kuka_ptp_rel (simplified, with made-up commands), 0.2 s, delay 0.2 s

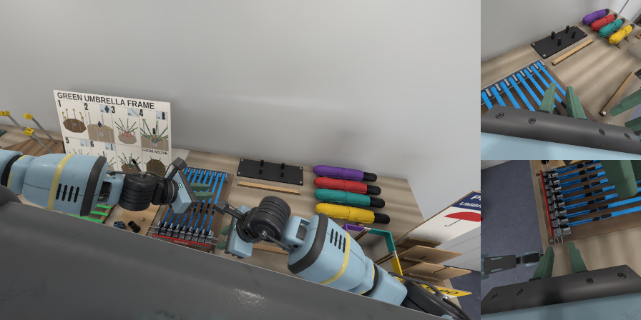R joints 46 10 -69 103 -133 73 -19, 302 116 63, -4 54 -84, 100 7 0, 28. L joints 87 64 -118 121 2 -21 -113, 419 202 96, 55 -53 -64, -72 -69 -4, 21. Torso joints 497. Base. Head 14 49. Camera 116 19 638, 63 16 -76, 25 -97 0

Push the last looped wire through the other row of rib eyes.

R: PTP_REL {A1 -0.35, A2 -0.91, A3 -0.57, A4 -1.80, A5 -0.63, A6 -1.08, A7 -0.46}
